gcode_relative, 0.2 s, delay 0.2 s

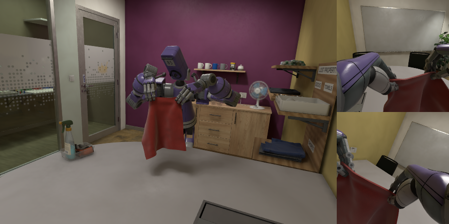R 662 -67 439, 33 22 -92, 94 5 35, 3, tips 15 38 123, 21 57 125, 4 55 125, -13 51 121. L 661 68 443, 19 -64 -75, -95 8 -31, 0, tips 15 -38 125, 22 -52 126, 4 -50 127, -12 -47 122. Base. Camera 1701 204 617, -96 -17 -22, -19 98 4

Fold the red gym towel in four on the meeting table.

T1 G91 G1 X-0.4 Y-2.4 Z0.0 A0.0 B0.0 C0.0 S1.5
